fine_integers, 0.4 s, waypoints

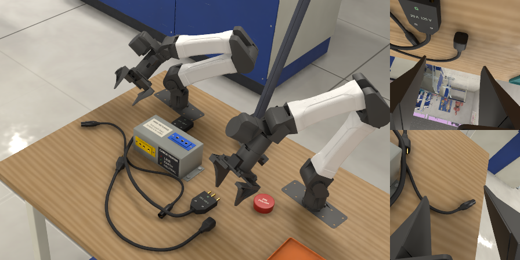R 273 -316 126, 90 16 -40, 40 -66 63, 75. L 297 175 92, 61 -11 -78, 5 99 -10, 75. Camera 1180 922 1234, -55 -55 -63, -74 67 6
27289,-31605,12609,21343,10854,14970,7500,29717,17490,9214,137,24744,-1480,7500

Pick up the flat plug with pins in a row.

27289,-31606,12609,21343,10854,14969,7500,26124,11128,4736,709,24737,806,7500
